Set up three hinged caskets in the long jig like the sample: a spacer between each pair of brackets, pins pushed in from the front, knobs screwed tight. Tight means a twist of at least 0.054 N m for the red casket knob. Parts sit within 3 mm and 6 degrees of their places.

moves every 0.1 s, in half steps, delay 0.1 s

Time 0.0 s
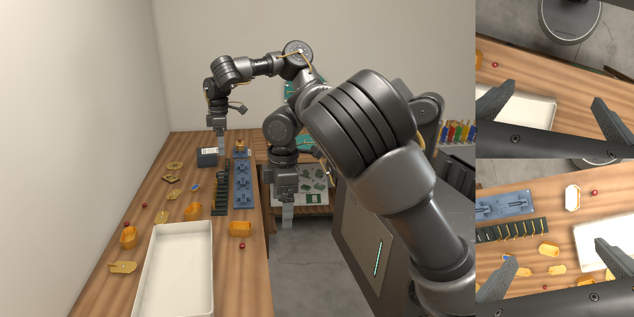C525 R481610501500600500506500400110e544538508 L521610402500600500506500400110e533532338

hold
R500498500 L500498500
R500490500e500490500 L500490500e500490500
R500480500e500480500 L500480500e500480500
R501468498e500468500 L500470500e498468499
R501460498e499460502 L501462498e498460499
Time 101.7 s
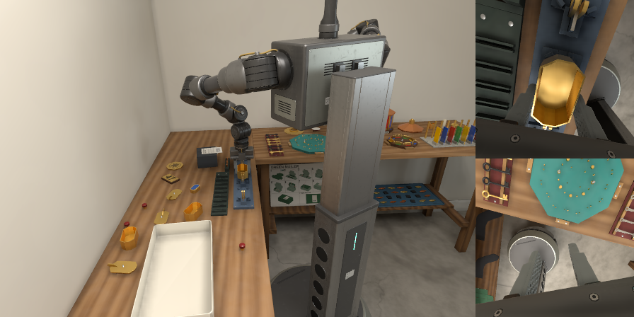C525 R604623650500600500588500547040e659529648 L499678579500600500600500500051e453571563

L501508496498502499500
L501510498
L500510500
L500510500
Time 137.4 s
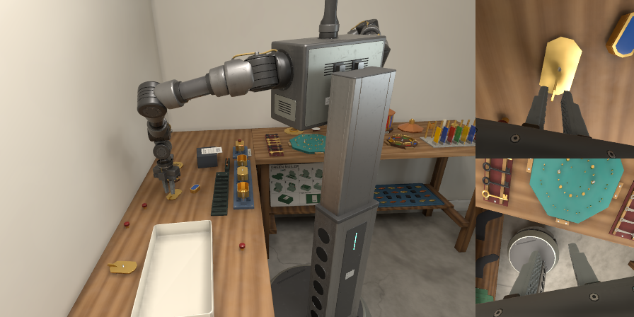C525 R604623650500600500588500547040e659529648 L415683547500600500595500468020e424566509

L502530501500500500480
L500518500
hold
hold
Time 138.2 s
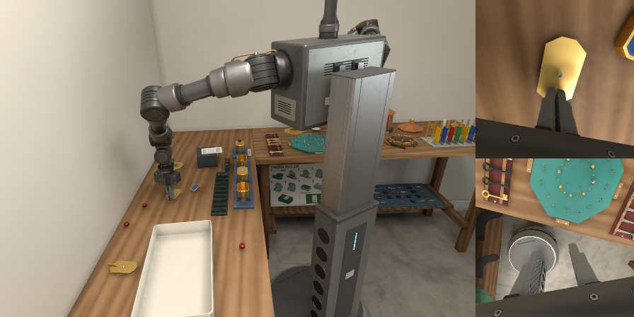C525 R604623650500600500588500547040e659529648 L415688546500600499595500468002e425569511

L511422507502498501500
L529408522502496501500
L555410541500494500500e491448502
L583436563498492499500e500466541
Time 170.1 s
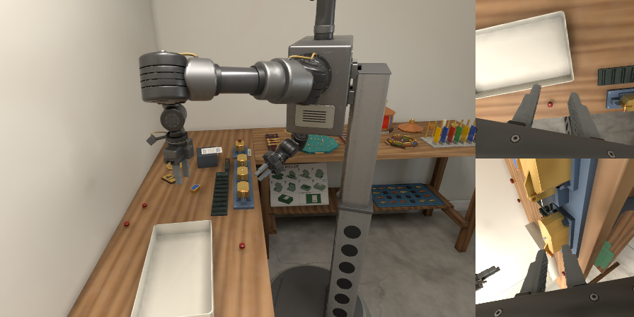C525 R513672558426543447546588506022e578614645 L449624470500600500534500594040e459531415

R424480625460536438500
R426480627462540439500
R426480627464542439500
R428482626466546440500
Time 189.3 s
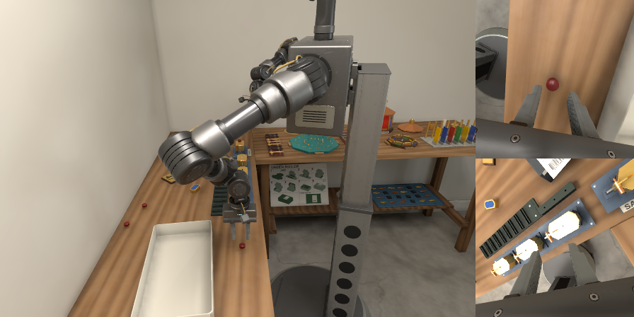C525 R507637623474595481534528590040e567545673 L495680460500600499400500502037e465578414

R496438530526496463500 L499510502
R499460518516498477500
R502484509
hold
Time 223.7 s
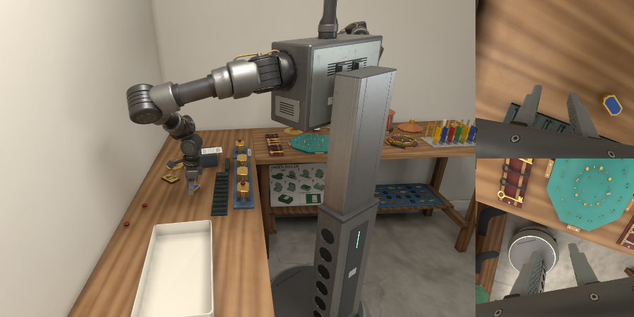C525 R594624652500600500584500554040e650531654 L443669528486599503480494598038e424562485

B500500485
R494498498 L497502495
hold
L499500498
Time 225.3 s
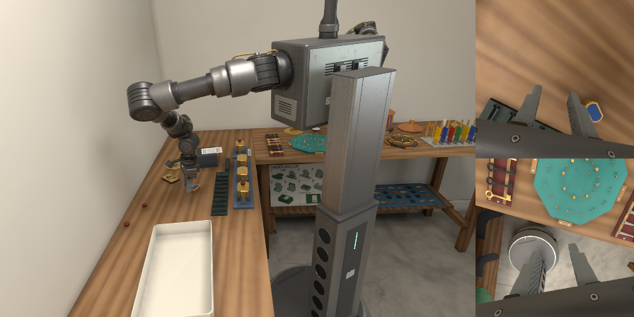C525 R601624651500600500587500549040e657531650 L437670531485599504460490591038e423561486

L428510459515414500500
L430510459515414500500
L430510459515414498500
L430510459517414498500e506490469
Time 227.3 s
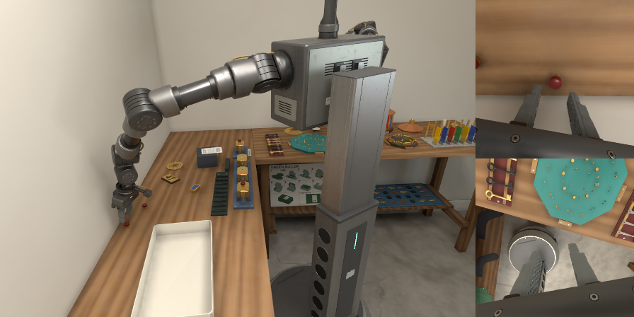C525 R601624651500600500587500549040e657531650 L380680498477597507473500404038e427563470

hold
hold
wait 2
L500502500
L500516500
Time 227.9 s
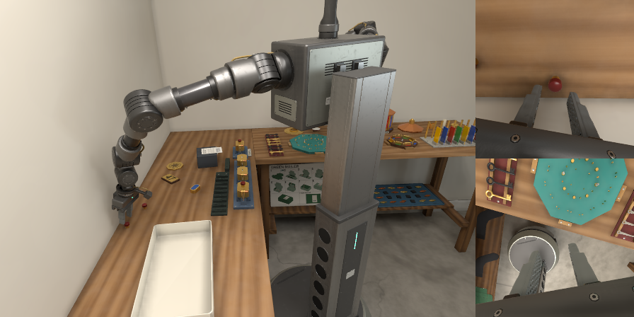C525 R601624651500600500587500549040e657531650 L380682498477597507473500404038e427564471

L499530502499498502500
L501536502
L501530502500500500462
L500518500
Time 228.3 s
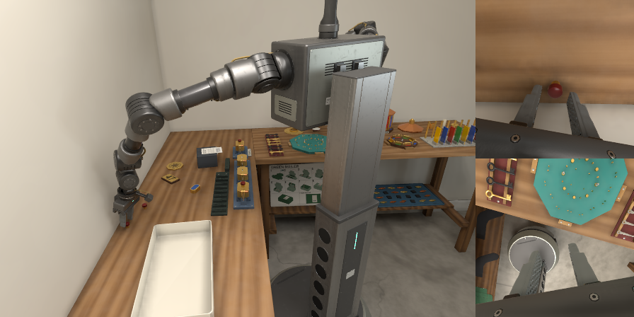C525 R601624651500600500587500549040e657531650 L380685498476597506474500403038e427567473

hold
hold
hold
hold
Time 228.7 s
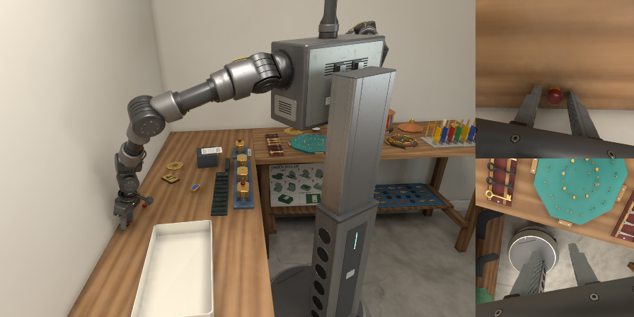C525 R601624651500600500587500549040e657531650 L380689498477597506474500404038e427569475

hold
hold
L500498500
L500490500
L502476501
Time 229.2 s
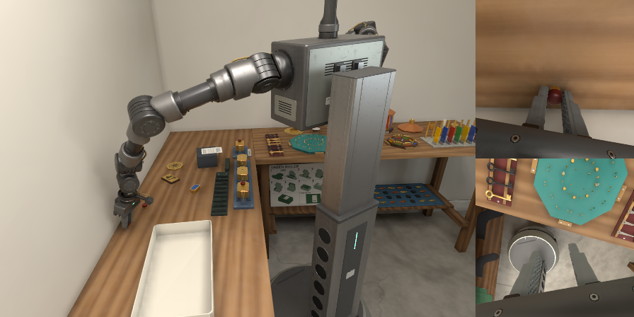C525 R601624651500600500587500549040e657531650 L380688498477597506474500404020e427569475

L506446502
L514416508500502500500
L537396526500510500500
L567398546499516498500
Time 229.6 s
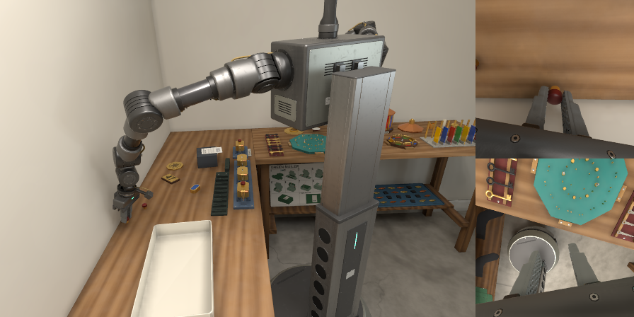C525 R601624651500600500587500549040e657531650 L381680498476597506474500404020e427562469

L596426568499524498500
L615458582497530497500
L626486588499532498500
L627498591499532496500
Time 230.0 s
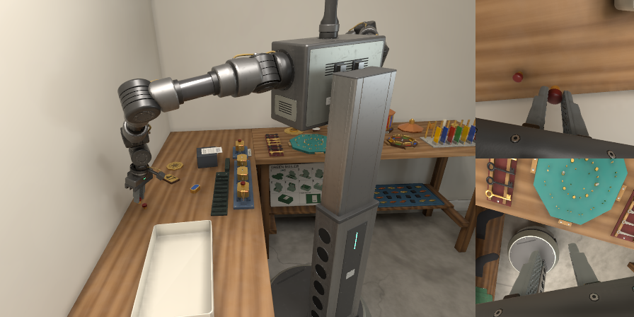C525 R601623650500600500587500549040e657531650 L394665507478597508463499407020e428554462

L629502591499532496500e485518552
L630500589499534498500
L630500589501534498500
L628500589501532498500
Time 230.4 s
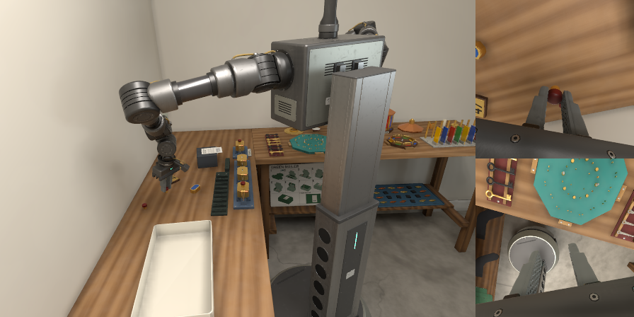C525 R601623651500600500587500549040e657531650 L421664526482598512442499419020e426557470

L629502591501532498500
L627500591500532500500e493542622
L630500589500534500500e500540636
L630500589500534500500e511540650
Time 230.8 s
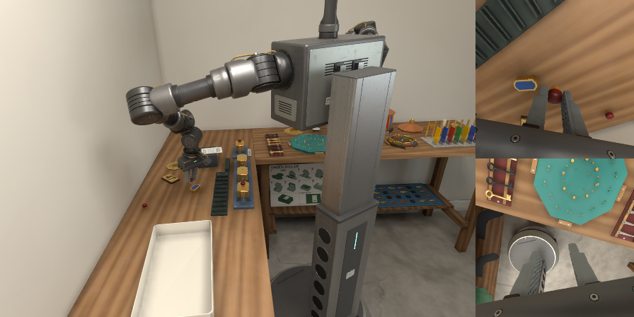C525 R601623651500600500587500549040e657531650 L442665541485598515428500431020e424565488

L630500589500532500500e524544655
L628500589500532500500e539540661
L628500589502532501500e553534662
L628500589502532501500
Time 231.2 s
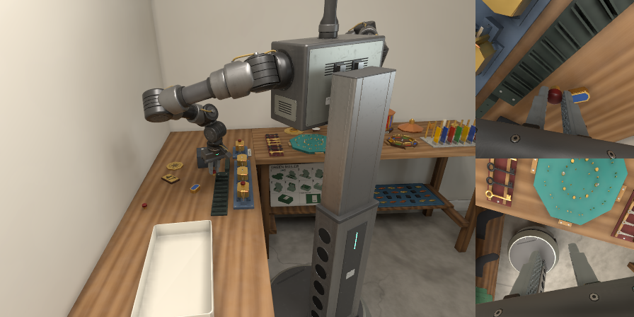C525 R601624651500600500587500549040e657531650 L469665560489598519414500450020e428572516

L621500585502530501500
L610500576502528501500
L582508557502520501500
L555518535502514501500
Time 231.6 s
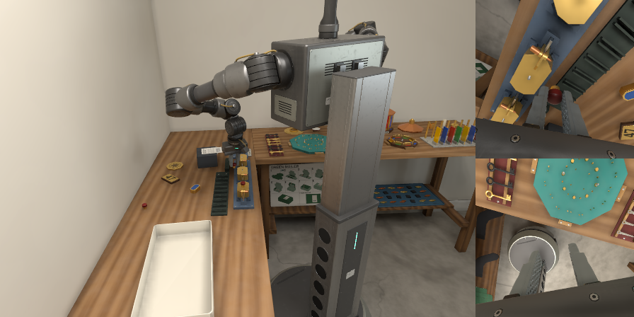C525 R601624651500600500587500549040e657531650 L492665576493597522405500468020e441578544

L525524517
L509524504
hold
hold
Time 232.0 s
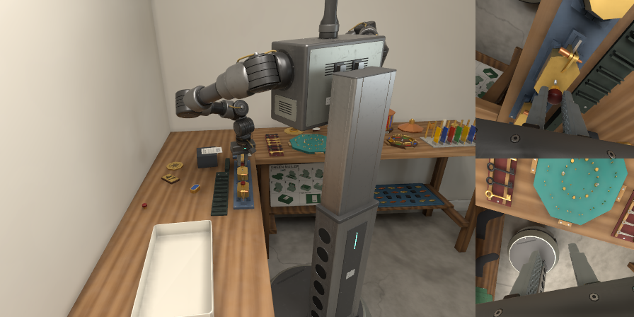C525 R601624651500600500587500549040e657531650 L499668581494597523403500474020e447582549

hold
L500500500
hold
L498502499
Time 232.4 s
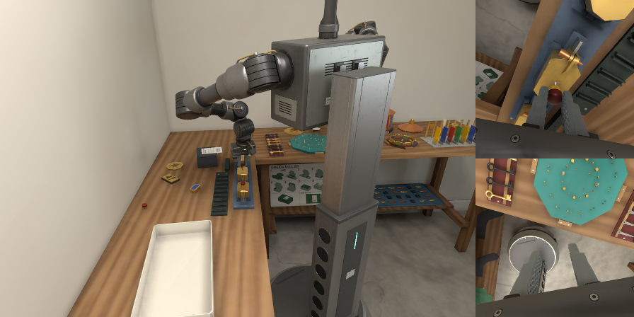C525 R601624651500600500587500549040e657531650 L499669581494597523403500474020e447582549

L499506502e501498502
L499510502500502500500
L501512502
L500512500
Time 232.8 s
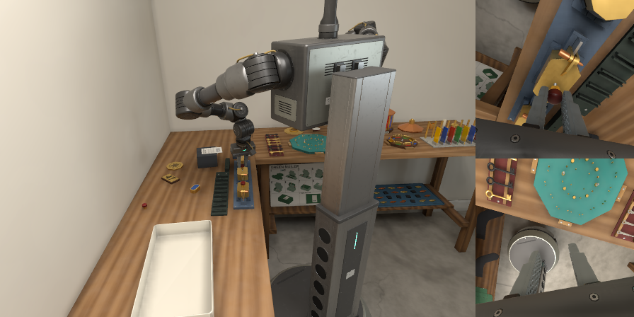C525 R601623651500600500587500549040e657531650 L499670581494597523403500474020e447582549

L500512500
L500500500
hold
hold
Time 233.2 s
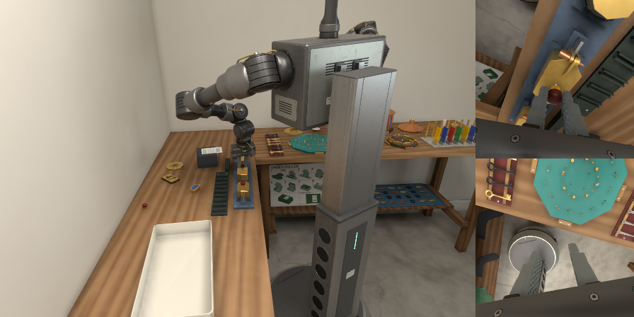C525 R601623650500600500587500549040e657531650 L499671581494597524403500475020e447583548

hold
hold
hold
L501496498
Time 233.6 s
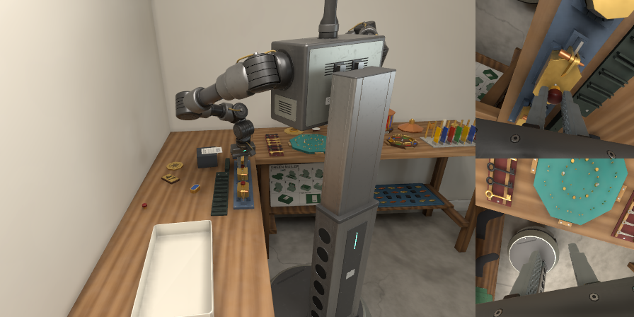C525 R601624651500600500587500549040e657531650 L499671581494597523403500475020e447583549

L501492498
L500488500
L500490500
L501492498502500501500
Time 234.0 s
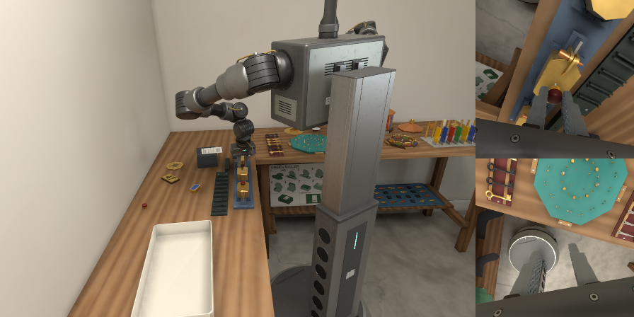C525 R601624651500600500587500549040e657531650 L499670581494597523403500475020e447582549

hold
L501500498
hold
hold
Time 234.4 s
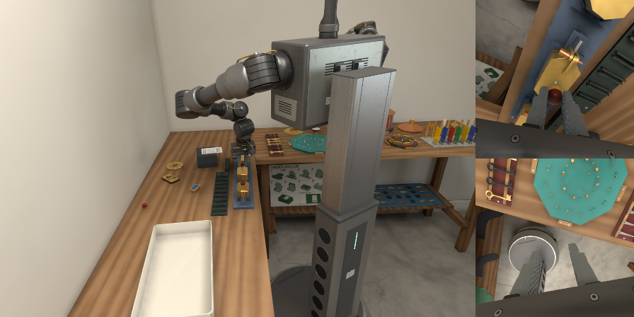C525 R601624651500600500587500549040e657531650 L499669581494597524403500475020e447582549

hold
L500502500
L500506500498498499500
L500508500
L500508500
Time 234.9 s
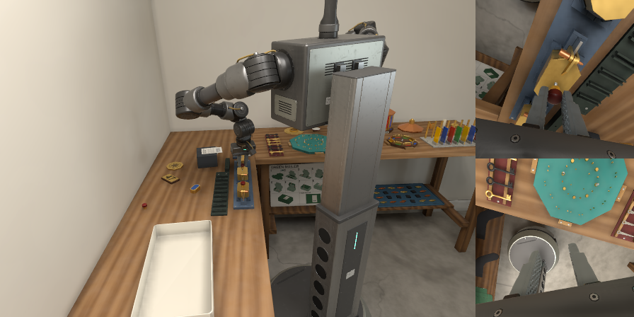C525 R601624651500600500587500549040e657531650 L499669581494597524403500475020e447582549

hold
hold
hold
L500502500
L500504500500502500500
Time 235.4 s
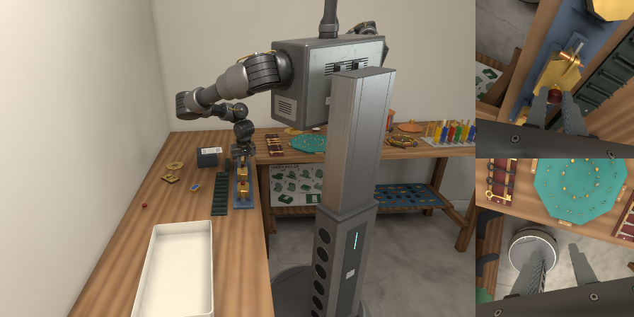C525 R601624651500600500587500549040e657531650 L499671581494597523403500474020e447583549

L500508500
L500510500
L500510500
hold
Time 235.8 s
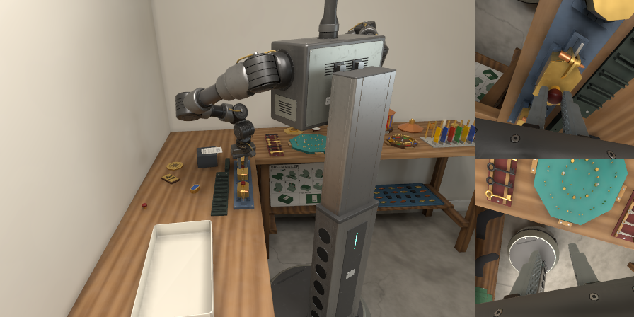C525 R601624651500600500587500549040e657531650 L499672581494597523403500475020e447584548

L500500500
hold
hold
hold
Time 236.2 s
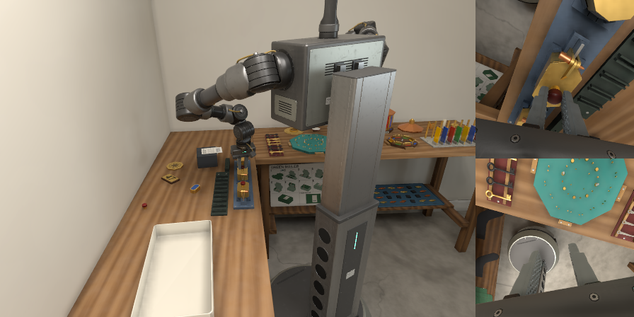C525 R601624651500600500587500549040e657531650 L499672581494597523403500475020e447584548

hold
hold
L500500500500500500510
hold
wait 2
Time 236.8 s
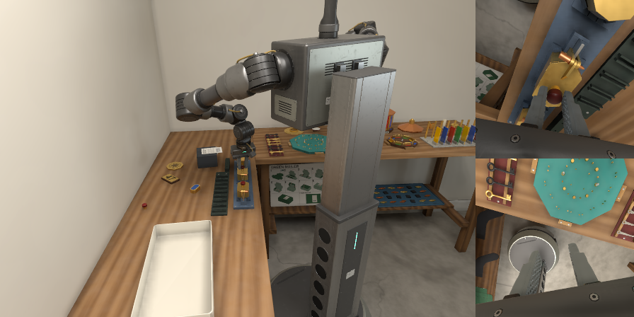C525 R601624651500600500587500549040e657531650 L499672581494597523403500475022e447584548

hold
L499500498494500498500
L499500498486500496500
L500502500479500494500
L499502502477500494500
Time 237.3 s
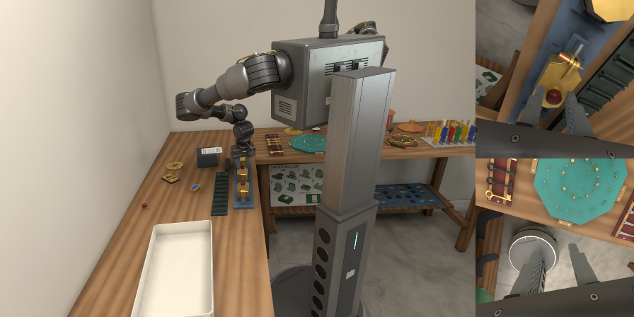C525 R601624651500600500587500549040e657531650 L499672580495598521403500475030e447583548

L499502502475500493500
L498500499475500493500
L500500500483500495500
hold
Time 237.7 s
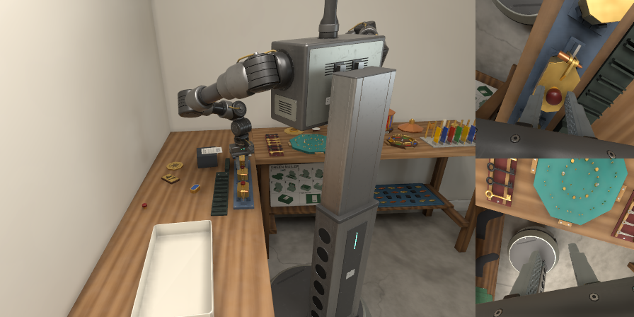C525 R601624651500600500587500549040e657531650 L499673581499600504403500475030e449581552

hold
L501500498500500500470
hold
hold
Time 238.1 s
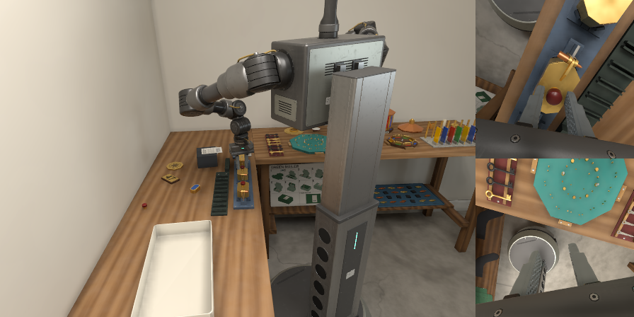C525 R601624651500600500587500549040e657531650 L499673581500600501403500475030e450581553

L500500500
hold
hold
L500502500500548500500
L500502500500596500500e503482513
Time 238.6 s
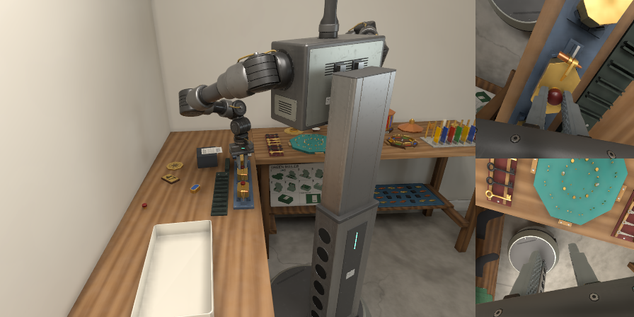C525 R601624651500600500587500549040e657531650 L499673581500600500403500476020e450581553

L500502500500628500500
L500502500499634502500
L500502500499634502500
L500502500500634500500e506476518
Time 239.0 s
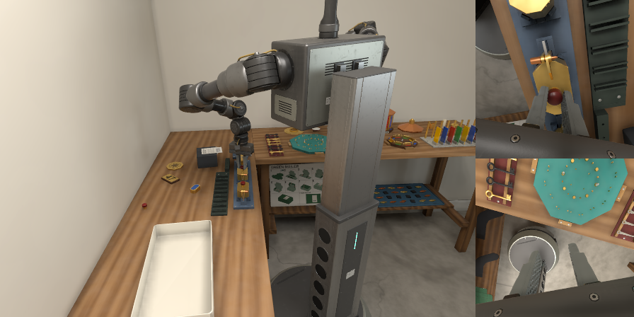C525 R601624651500600500587500549040e657531650 L499673581500600500415500553020e450578555

L500502500500632500500
L500502500500634500500
L500502500499634502500
L500502500499634502500e509474521
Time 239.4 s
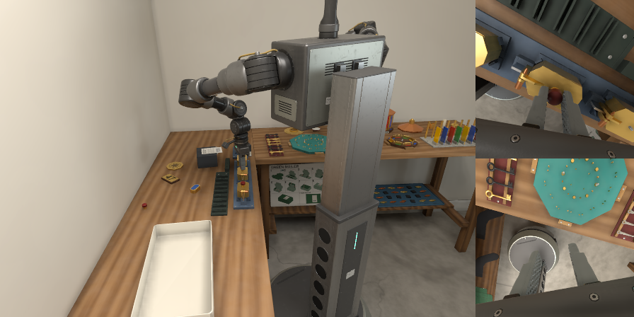C525 R601624651500600500587500549040e657531650 L499673581500600500484500599020e450573558

L500502500500634500500
L501502498500634500500
L501502498500632500500e510474519
L501502498500634500500
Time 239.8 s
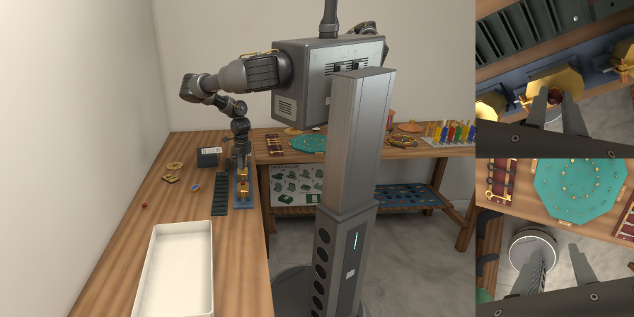C525 R601624651500600500587500549040e657531650 L499673581500600500556500583020e452569562

L501502498500634500500e504490507
L501502498500634500500
L501502498500634500500e499504498
L499502498500634500500e500500500
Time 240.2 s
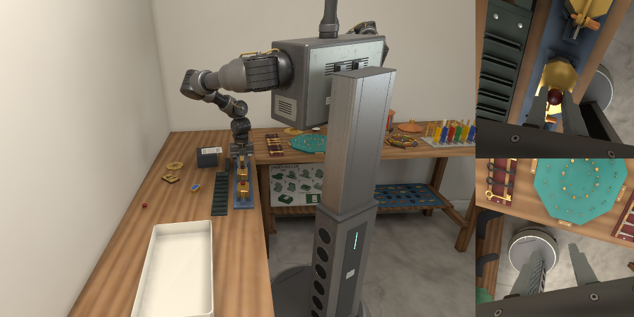C525 R601624651500600500587500549040e657531650 L499673581500600500600500499020e453566564

L499502498500634500500e499504498
L498502499500634500500e501504498
L498502499500634500500e499508496
L498502499500634500500e501506498
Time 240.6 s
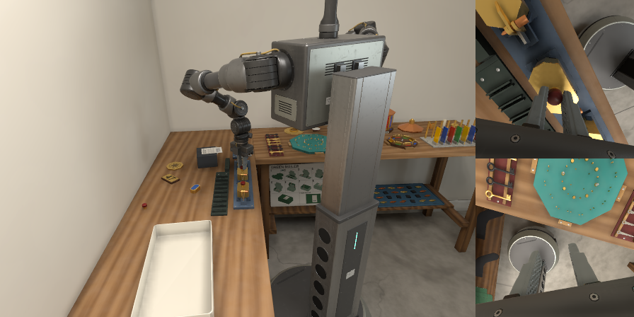C525 R601624651500600500587500549040e657531650 L499673581500600500565500424020e453566564

L498502499500634500500
L498502499500634500500e499504498
L498502499500632500500
L498502499500626500500
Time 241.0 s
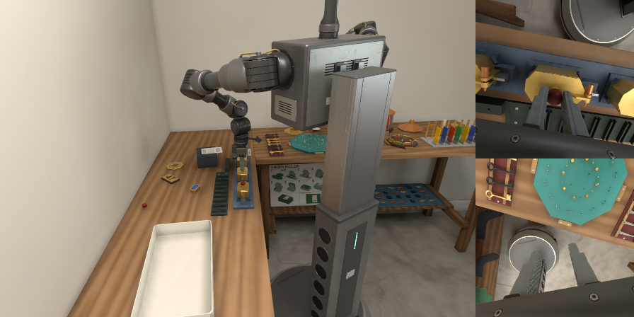C525 R601624651500600500587500549040e657531650 L499673581500600500484500401020e453565564

L500502500500586500500
hold
L500502500500508500500
hold
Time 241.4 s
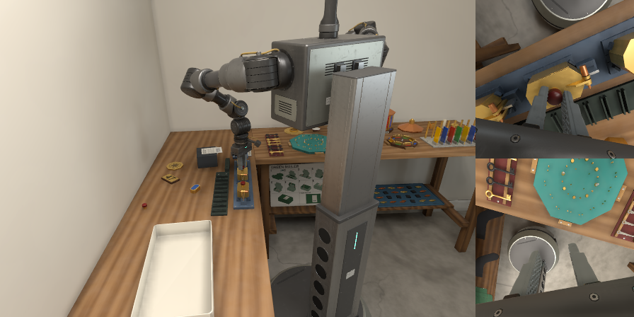C525 R601624651500600500587500549040e657531650 L499673581500600500439500421020e454564565

hold
L500500500500500500500
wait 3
L500500500500500500511
hold
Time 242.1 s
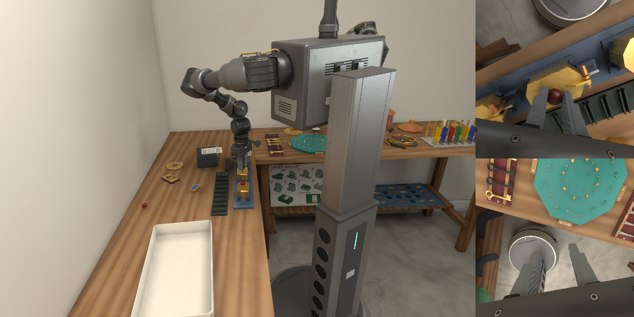C525 R601624651500600500587500549040e657531650 L499673581500600500439500421020e454564565

hold
hold
L500500500500480500500
L500500500500438500500
